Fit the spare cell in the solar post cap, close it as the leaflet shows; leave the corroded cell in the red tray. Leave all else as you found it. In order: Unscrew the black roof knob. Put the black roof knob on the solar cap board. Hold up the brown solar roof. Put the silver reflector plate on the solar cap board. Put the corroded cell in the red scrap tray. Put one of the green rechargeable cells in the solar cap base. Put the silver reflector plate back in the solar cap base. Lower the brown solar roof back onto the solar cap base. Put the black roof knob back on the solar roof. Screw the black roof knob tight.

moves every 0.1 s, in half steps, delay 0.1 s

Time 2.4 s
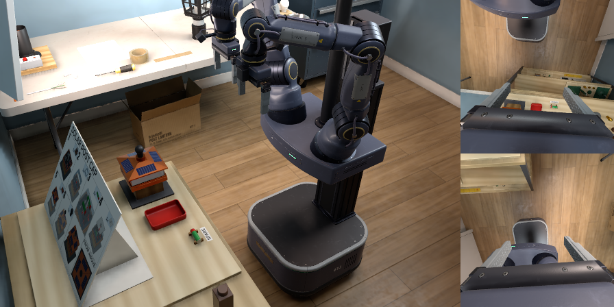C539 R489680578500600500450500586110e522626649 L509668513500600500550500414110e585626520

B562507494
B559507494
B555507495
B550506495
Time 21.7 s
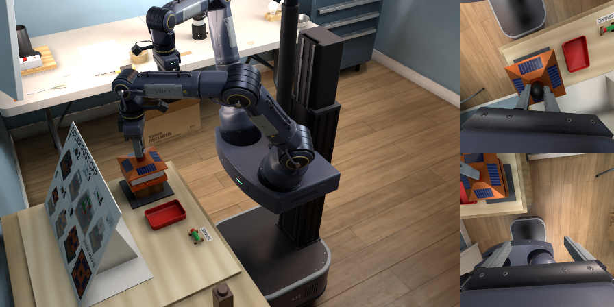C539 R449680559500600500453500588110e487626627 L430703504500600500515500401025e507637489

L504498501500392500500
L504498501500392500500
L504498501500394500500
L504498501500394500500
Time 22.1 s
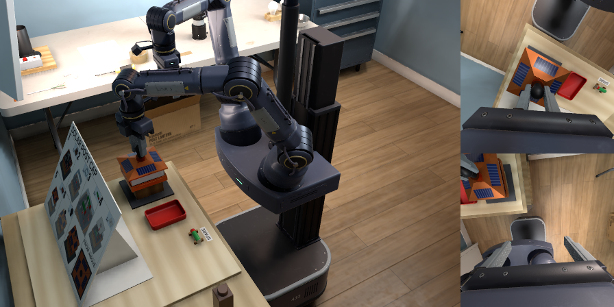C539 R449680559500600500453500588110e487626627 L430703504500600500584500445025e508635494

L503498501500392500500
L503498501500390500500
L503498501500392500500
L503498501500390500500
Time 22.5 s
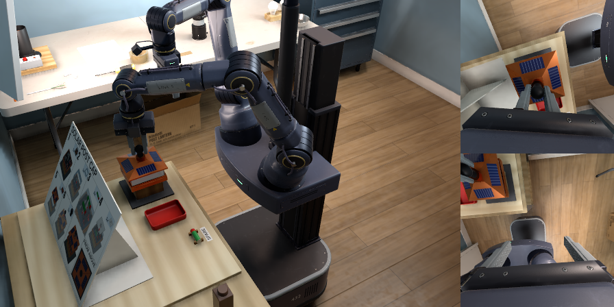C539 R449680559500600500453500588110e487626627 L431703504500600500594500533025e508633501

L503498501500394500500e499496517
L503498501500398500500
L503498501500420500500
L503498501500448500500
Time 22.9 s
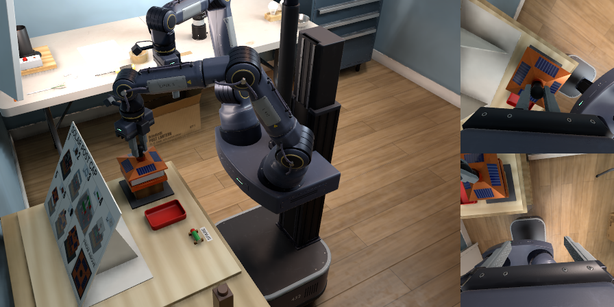C539 R449680559500600500453500588110e487626627 L431703504500600500544500590025e508632505

L503498501500460500500
L503498501500462500500
L503500501500462500500e498500524
L502500499500470500510e495500542
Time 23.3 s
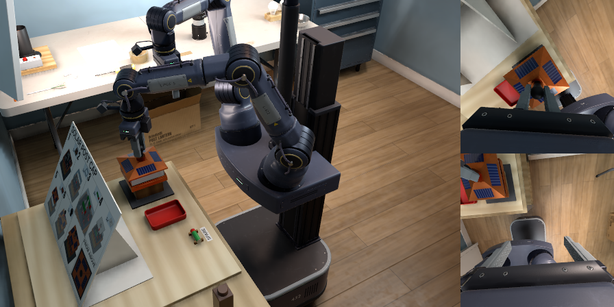C539 R449680559500600500453500588110e487626627 L431703504500600500514500599025e508632508

L502498499500484500509
hold
L502500499
L502500499500522500500
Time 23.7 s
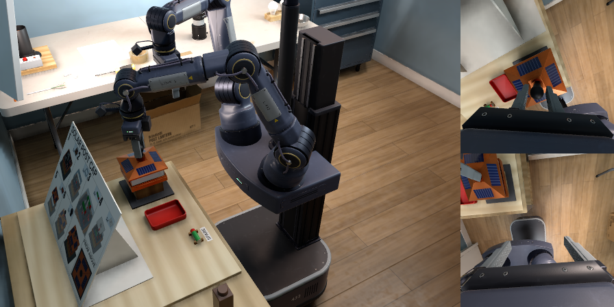C539 R449680559500600500453500588110e487626627 L431703505500600500503500600035e508632512

L502498499500564500500
L502498499500596500500
L503498501501606502500
L504498499501608502500
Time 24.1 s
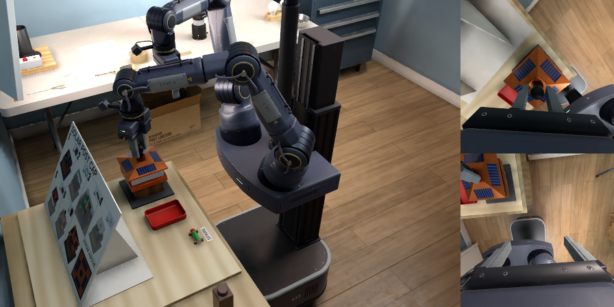C539 R449680559500600500453500588110e487626627 L430703505501600500543500590034e508632509

L504498499500608500500
L503498501500608500500
L501500502500606500500
L502500499500606500500
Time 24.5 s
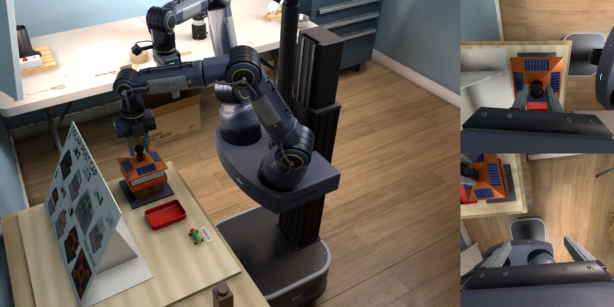C539 R449680559500600500453500588110e487626627 L431703505500600500598500521034e508633502

L502498499500610500500
L502498499500608500500
L502498499500606500500
L502500499500606500500
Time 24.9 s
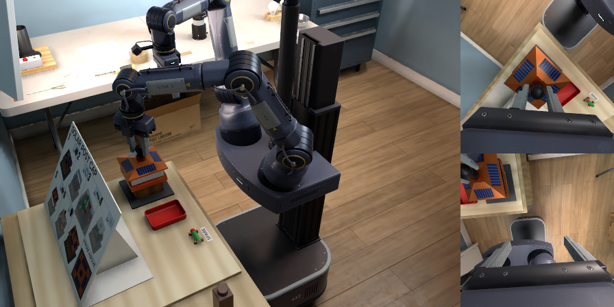C539 R449680559500600500453500588110e487626627 L431703505500600500587500450034e508634498

L503500501500606500500
L503498501500608500500
L503498501500610500500
L502500499500608500500
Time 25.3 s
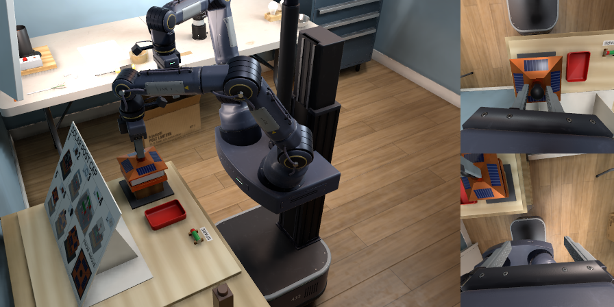C539 R449680559500600500453500588110e487626627 L431703505500600500524500403034e508635493

L502500499500606500500
L502498499500608500500
L503498501500610500500
L503500501500608500500
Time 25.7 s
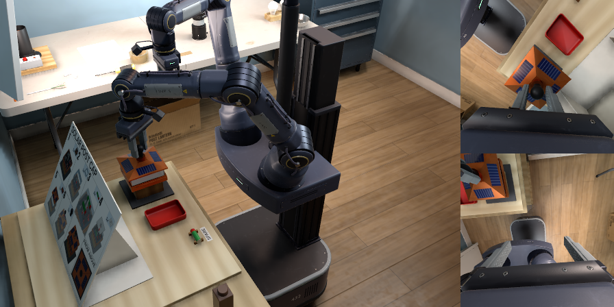C539 R449680559500600500453500588110e487626627 L431703504500600500445500416034e507637489

L502500499500608500500
L502498499500608500500
L503498501500608500500
L503498501500610500500
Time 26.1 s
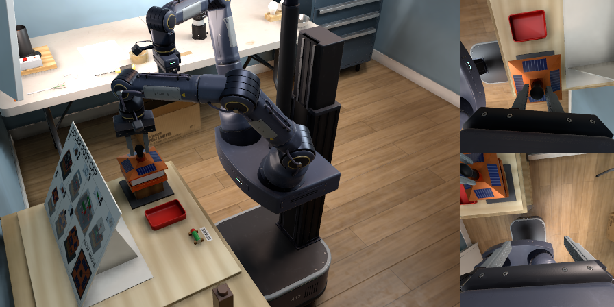C539 R449680559500600500453500588110e487626627 L431703504500600500402500482034e506639484

L502498499500606500500
L502500499501608502500
L503500501501606502500
L503498501500606500500
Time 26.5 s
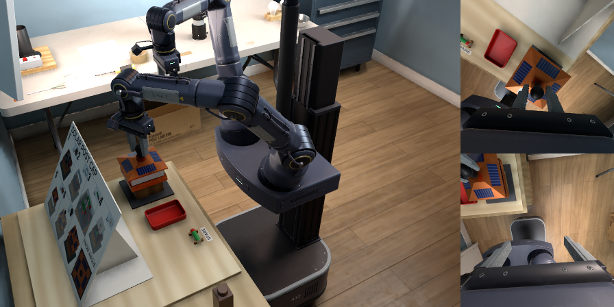C539 R449680559500600500453500588110e487626627 L431703504500600500420500561034e505642480

L502498499500610500500
L502498499500602500500e490520478
L504498499500588500500
L503500501500580500500
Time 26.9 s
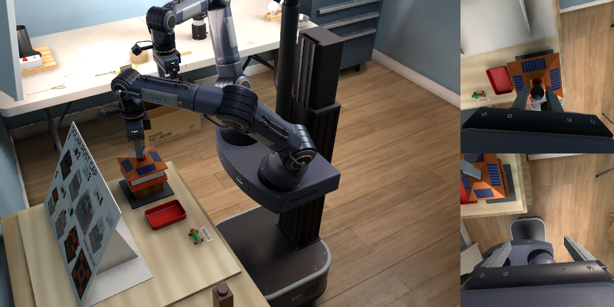C539 R449680559500600500453500588110e487626627 L431703504500600500487500599034e504646476

L503500501500558500493e486528477
L502498499500530500500e487530475
hold
L501498502500502500493
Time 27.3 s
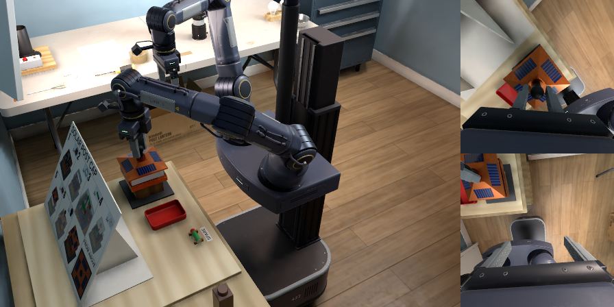C539 R449680559500600500453500588110e487626627 L431703504500600500531500595027e501651471

hold
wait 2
L502498499501498502493
L502498499501498502504
hold
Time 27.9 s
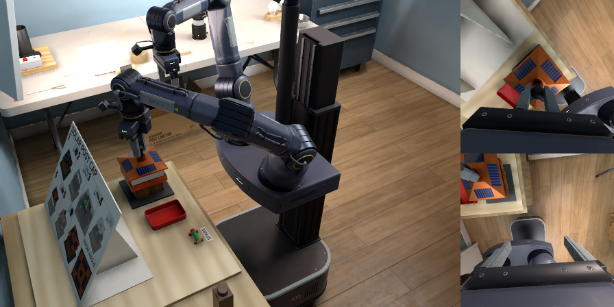C539 R449680559500600500453500588110e487626627 L431703504500600500531500595025e501651471

hold
L503498501500456500500
L503498501500410500500
L503498501500392500500e504488513
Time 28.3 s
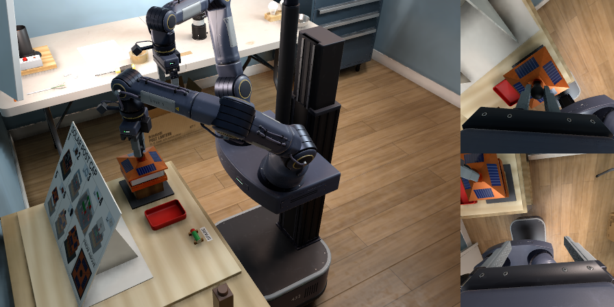C539 R449680559500600500453500588110e487626627 L431703504500600500508500600025e502650472

L502498499500392500500
L502498499500392500500
L502498499500390500500
L502498499500392500500
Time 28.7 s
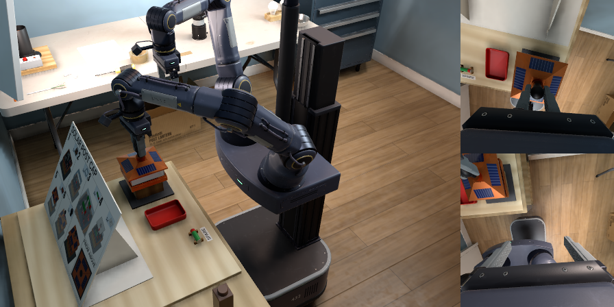C539 R449680559500600500453500588110e487626627 L431703505500600500433500574025e504647475

L502498499500392500500
L502498499500392500500
L502498499500392500500
L502498499500392500500
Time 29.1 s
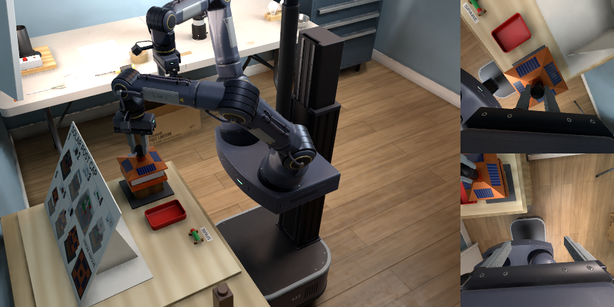C539 R449680559500600500453500588110e487626627 L431703505500600500400500491025e505642481

L504498499499392498500
L504498499499390498500
L504498499500390500500e503492514
L504498499500392500500
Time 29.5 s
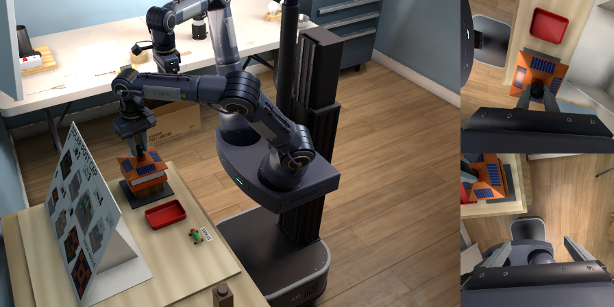C539 R449680559500600500453500588110e487626627 L430703505500600500431500427025e506640484

L504498499500392500500
L504498501500392500500
L504498501500394500500
L504498501500392500500
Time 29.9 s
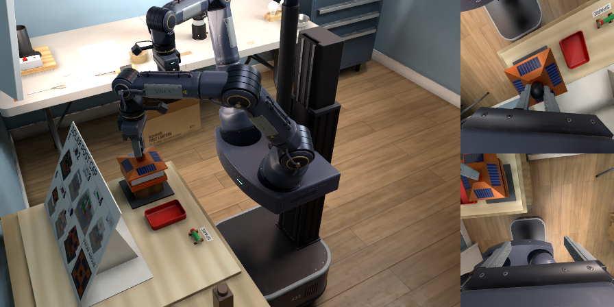C539 R449680559500600500453500588110e487626627 L430703504499600500516500401025e507637489

L504498501502392499500
L504498501502392499500
L504498501500392500500
L504498501500390500500
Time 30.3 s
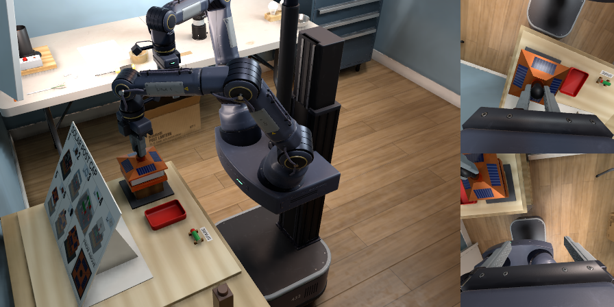C539 R449680559500600500453500588110e487626627 L430703504500600500583500444025e508635494

L504498501500392500500
L503498501500394500500
L503500501500390500500
L503498501500392500500
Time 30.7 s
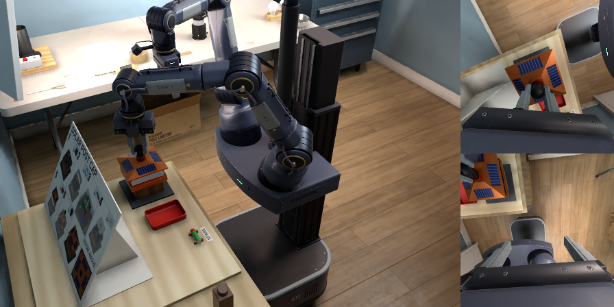C539 R449680559500600500453500588110e487626627 L431703504500600500597500523025e508634499

L503498501500392500500e499496517
L503498501500394500500
L503498501500398500500
L503498501500420500500
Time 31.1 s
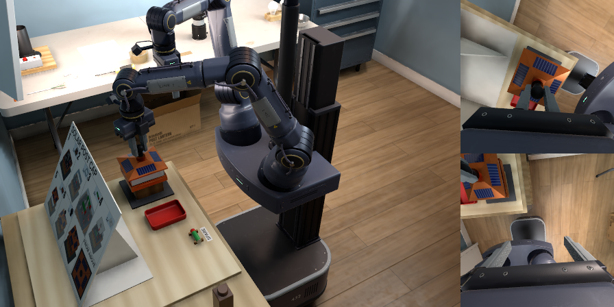C539 R449680559500600500453500588110e487626627 L431703504500600500558500581025e508633502

L503498501500448500500
L503498501500460500500
L503500501500462500500
L503500501500462500500e496500525
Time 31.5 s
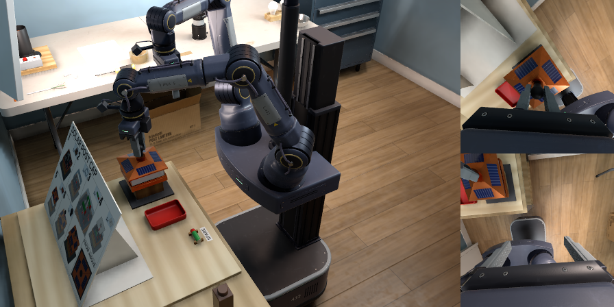C539 R449680559500600500453500588110e487626627 L431703504500600500521500598025e508632506

L502500499500468500510e496500544
L502500499500484500509
hold
L502498499
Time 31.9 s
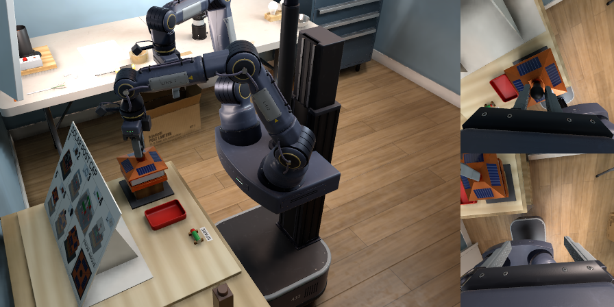C539 R449680559500600500453500588110e487626627 L431703505500600500503500600034e508632512

L502498499500522500500
L503498501500564500500
L502498499500596500500
L502498499501606502500
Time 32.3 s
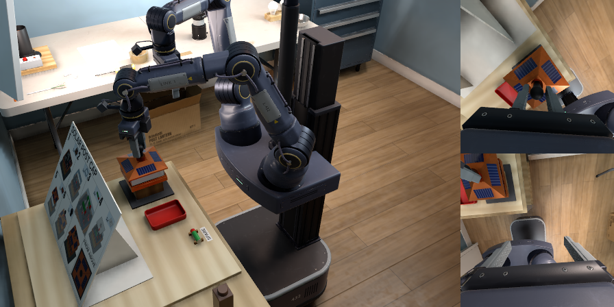C539 R449680559500600500453500588110e487626627 L431703505500600500535500594034e508632510

L502500499501606502500
L504500501500608500500
L503498501500608500500
L502498499500608500500
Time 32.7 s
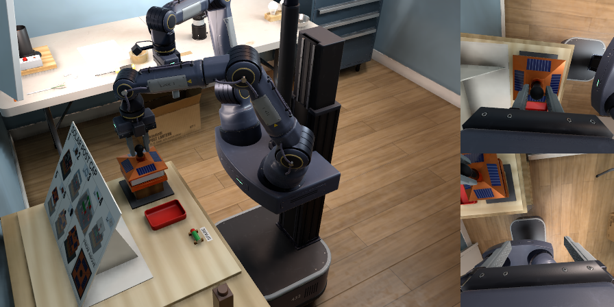C539 R449680559500600500453500588110e487626627 L431703505500600500592500539034e508633505

L502498499500606500500
L502498499500608500500
L502498499500606500500
L502500499500608500500
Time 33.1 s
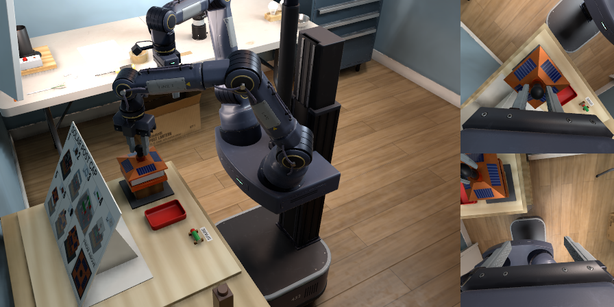C539 R449680559500600500453500588110e487626627 L431703504500600500592500461034e508634499

L503500501500610500500
L504498501500608500500
L503498501500608500500
L502498499500608500500
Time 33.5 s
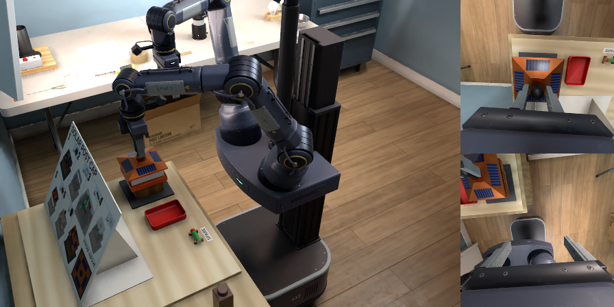C539 R449680559500600500453500588110e487626627 L431703505500600500533500406034e508635494

L502500499500608500500
L502500499500606500500
L503500501500608500500
L503498501500608500500
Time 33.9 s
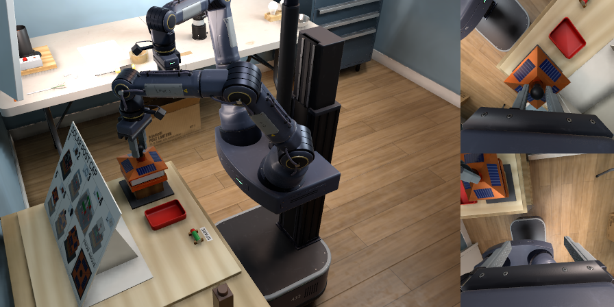C539 R449680559500600500453500588110e487626627 L431703504500600500454500411034e507637490

L502498499500606500500
L502498499500610500500
L503498501500608500500
L503498501500608500500
